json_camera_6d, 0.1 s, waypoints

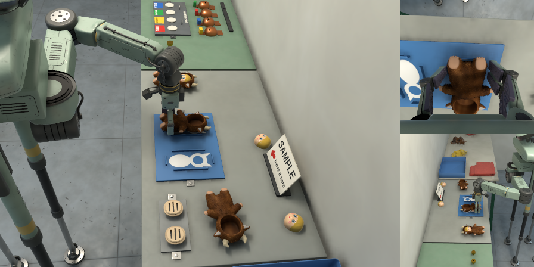R -106 -40 1234, -6 71 70, -15 -70 70, 86. Base. Camera 899, 8 -70 -71
{"arm": {"position": [-0.106, -0.040, 1.234], "rotation": [-0.987, 0.060, -0.151, -0.149, -0.702, 0.697], "gripper": 0.086}, "base": [0.000, 0.000, 0.000]}

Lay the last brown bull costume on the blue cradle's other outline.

{"arm": {"position": [-0.102, -0.056, 1.213], "rotation": [-0.987, 0.060, -0.151, -0.149, -0.701, 0.697], "gripper": 0.086}, "base": [0.000, 0.000, 0.000]}
